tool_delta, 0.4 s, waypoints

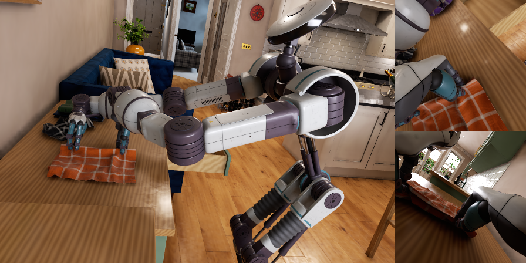R -437 575 1137, 8 82 -57, 12 -58 -81, 0, tips 20 45 154, 31 61 155, 4 59 154. L -242 576 1167, 7 93 -37, 15 -37 -91, 0, tips 21 -45 153, 31 -63 155, 4 -57 153. Base. Camera 1436, 5 35 93, 99 -15 0

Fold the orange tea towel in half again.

R499492496501500500500t506540481i497475488m502489494 L500491499500500500500t505462483i497526487m502509495 B500500500
